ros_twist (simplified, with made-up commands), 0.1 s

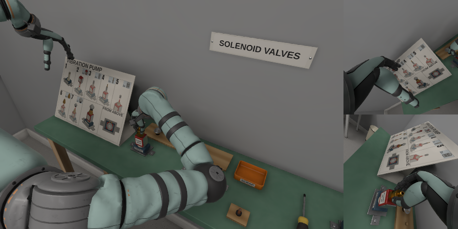R 466 -58 105, 0 -1 -100, 41 91 -1, 15, tips 13 25 104, 21 50 105, 5 54 105. L 360 154 369, 0 0 -100, -98 -19 0, 81, tips 13 10 103, 18 -89 104, 3 -90 105. Base. Camera -1 -476 617, 70 41 -58, 51 -86 1

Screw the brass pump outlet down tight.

right_twist: {linear: {x: 0.003, y: 0.004, z: 0.007}, angular: {x: -0.05, y: 0.07, z: -2.03}}
right_gripper: {position: 0.001}
right_thumb: {thumb_x: 0.000, thumb_y: 0.000, thumb_z: 0.000}
right_index: {index_x: 0.000, index_y: 0.000, index_z: 0.000}
right_middle: {middle_x: 0.000, middle_y: 0.000, middle_z: 0.000}
left_twist: {linear: {x: 0.000, y: 0.000, z: 0.000}, angular: {x: 0.00, y: 0.00, z: 0.00}}
left_gripper: {position: 0.081}
left_thumb: {thumb_x: 0.000, thumb_y: 0.000, thumb_z: 0.000}
left_index: {index_x: 0.000, index_y: 0.000, index_z: 0.000}
left_middle: {middle_x: 0.000, middle_y: 0.000, middle_z: 0.000}
cmd_vel: {linear: {x: 0.000, y: 0.000}, angular: {z: 0.00}}
